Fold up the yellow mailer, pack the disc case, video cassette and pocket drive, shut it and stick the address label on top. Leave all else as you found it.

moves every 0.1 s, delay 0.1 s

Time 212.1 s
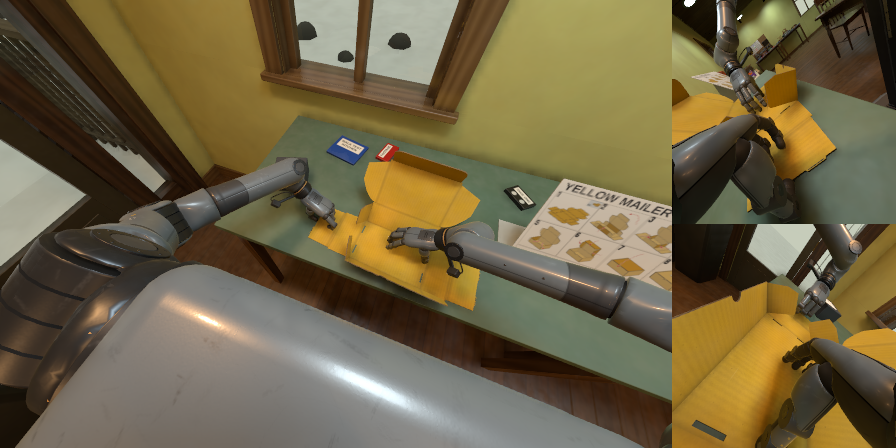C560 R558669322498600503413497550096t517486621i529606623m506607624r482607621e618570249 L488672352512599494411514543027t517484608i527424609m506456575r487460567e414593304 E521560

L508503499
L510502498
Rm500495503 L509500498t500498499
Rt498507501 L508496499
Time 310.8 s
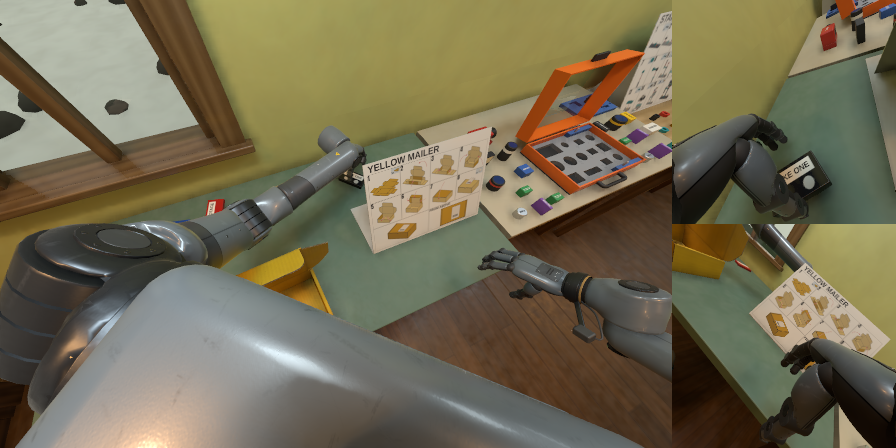C560 R609647292492599512439486578082t517498624i528596624m506596624r483596621e623548202 L517659401509599495453500412082t517503623i528404625m506404625r483404621e451601309 E521560

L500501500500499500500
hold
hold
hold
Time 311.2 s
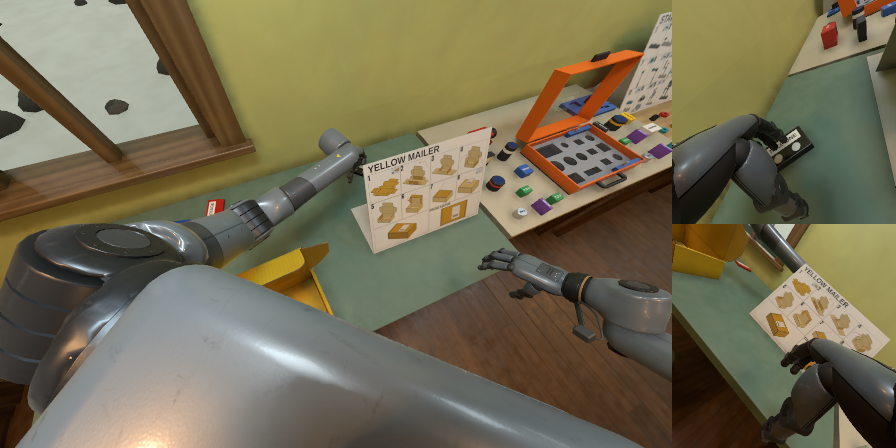C560 R609647292492599512439486578082t517498624i528596624m506596624r483596621e623548202 L517660401510599495454500411082t517503623i528404625m506404625r483404621e452601309 E521560

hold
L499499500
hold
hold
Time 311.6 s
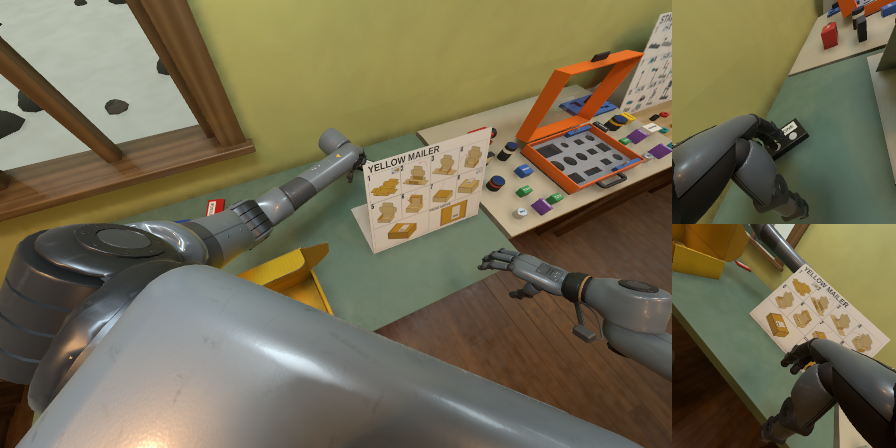C560 R609647292492599512439486578082t517498624i528596624m506596624r483596621e624548202 L517659402510599495454500411082t517503623i528404625m506404625r483404621e452601309 E521560

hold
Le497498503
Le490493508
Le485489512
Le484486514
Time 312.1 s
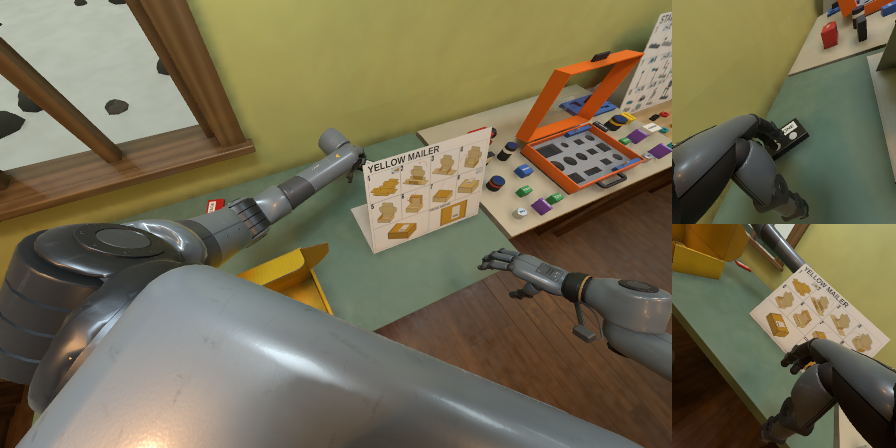C560 R609647292492599512439486578082t517498624i528596624m506596624r483596621e623548202 L517659401509599495454500411082t517503623i528404625m506404625r483404621e449600310 E521560

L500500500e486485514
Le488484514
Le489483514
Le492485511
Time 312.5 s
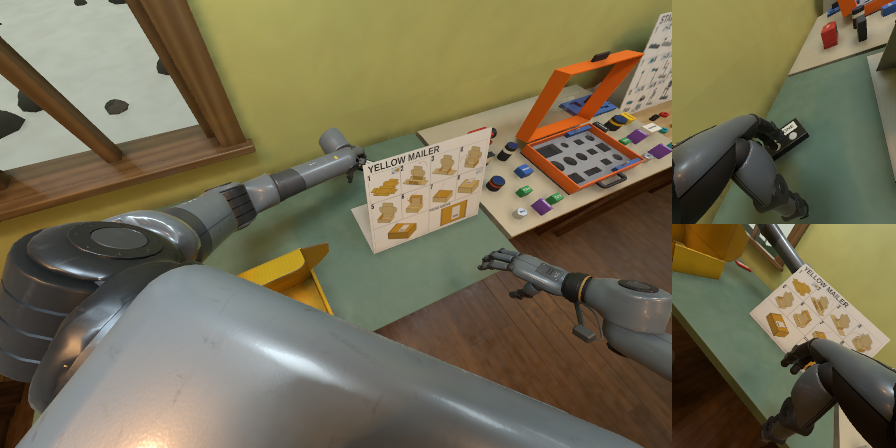C560 R609647292492599512439486578082t517498624i528596624m506596624r483596621e624548202 L517659402509599495454500411082t517503623i528404625m506404625r483404621e443593316 E521560

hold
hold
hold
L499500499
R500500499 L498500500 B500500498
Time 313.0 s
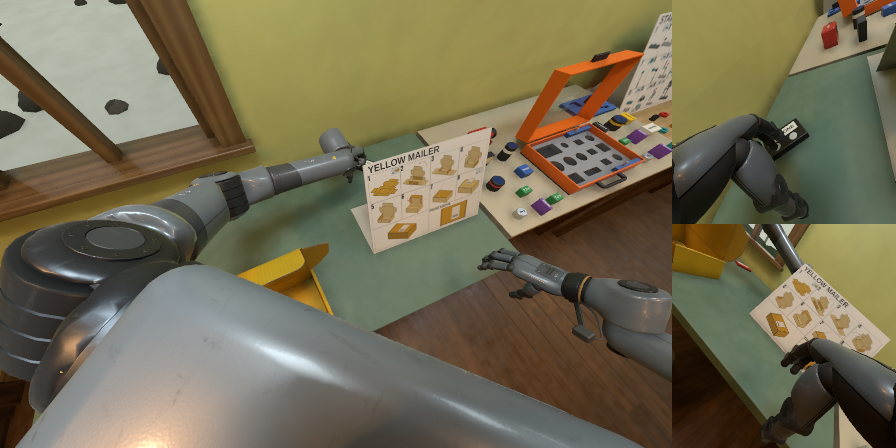C560 R609647292492599512439486578082t517498624i528596624m506596624r483596621e624548202 L517659402510599495454500411082t517503623i528404625m506404625r483404621e441590319 E521560

R501500498 L496500500 B500500495
R502499496500501500500 L496500500 B501500491
R503499495500502500500 L495500499500499500500 B501500488
R504500495 L492500500 B501500486
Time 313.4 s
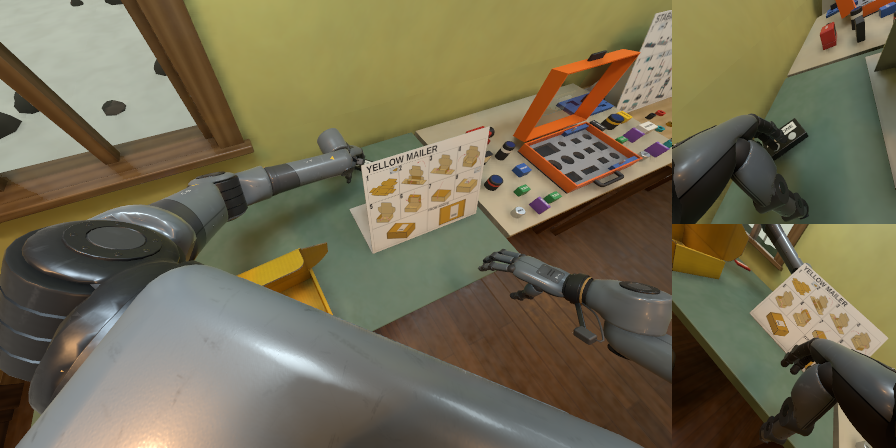C560 R609647291492599512439486578082t517498624i528596624m506596624r483596621e624547202 L516660402510599495454500411082t517503623i528404625m506404625r483404621e440590319 E521560

R503501495500501500500 L487500500500498500500 B501500485
R502500496 L483500500500497500500 B502500483
R501500497500501500500 L481500500500497500500 B502500482
R502500497 L479500500500497500500 B501500480
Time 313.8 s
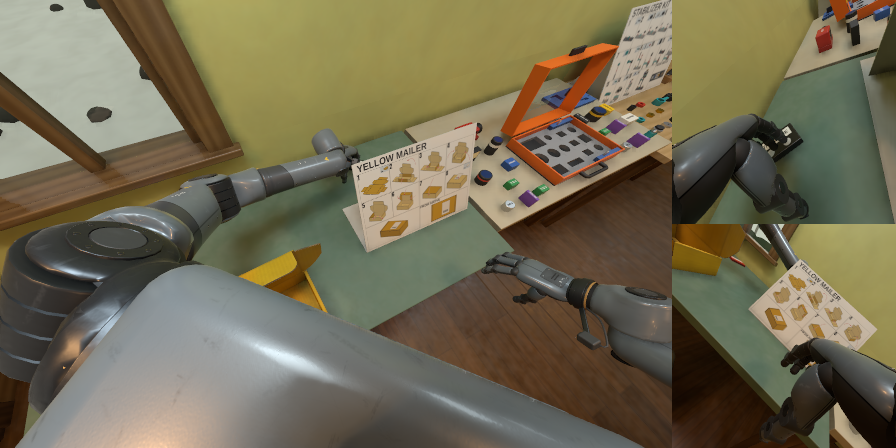C560 R610647289492599512441486579082t517498624i528596624m506596624r483596621e623546200 L510659402510599496457500410082t517503623i528404625m506404625r483404621e436590318 E521560

R502500497 L478500500500496500500 B501500479
R501499497500501500500 L476500499500496500500 B502500478
R500500497 L475500499500496500500 B502500477
L473501499500496500500 B502500477
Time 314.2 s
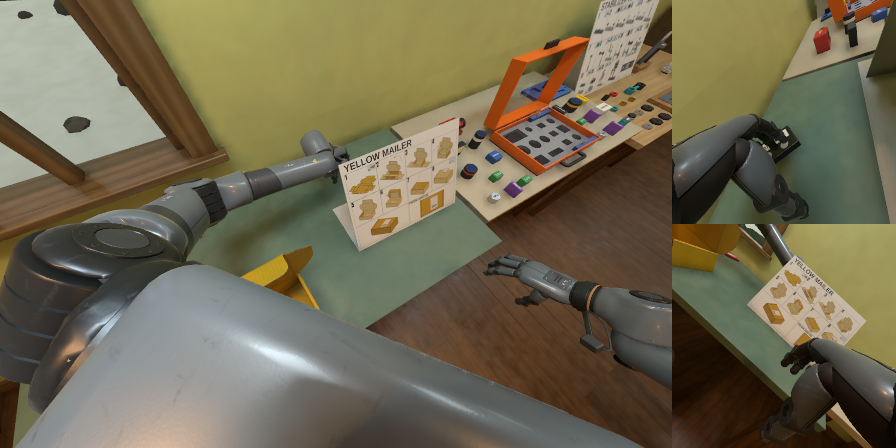C560 R611647288492599512442485580082t517498624i528596624m506596624r483596621e623545200 L501659402510599496462500408082t517503623i528404625m506404625r483404621e429591315 E521560

R501500500 L473500498500496500500 B502500477
L472500498500496500500e480495494 B502500478
L472500498499496500500 B501500479
R499500501 L472500497499496500500 B501500480
